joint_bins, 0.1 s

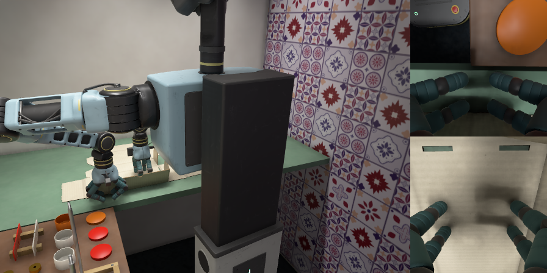R joints 82 -7 -113 67 91 -66 -99, 432 87 16, 0 0 -100, -100 9 0, 76, tips 19 -46 131, 19 46 131, -19 46 131, -19 -46 131. L joints 87 71 -124 132 63 -64 -28, 305 250 22, 0 0 -100, 10 100 0, 20, tips 19 18 110, 19 -18 109, -19 -18 109, -19 18 109. Torso joints 718. Base. Camera -605 391 607, 81 -46 -37, -49 -87 1

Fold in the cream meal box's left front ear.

128 128 128 128 128 128 128 166 128 128 128 128 127 129 128 128 128 128 128 128 128 127 128 127 128 129 128 45 128 128 128 128 128 128 128 128 128 128 128 128 128 128 128 128
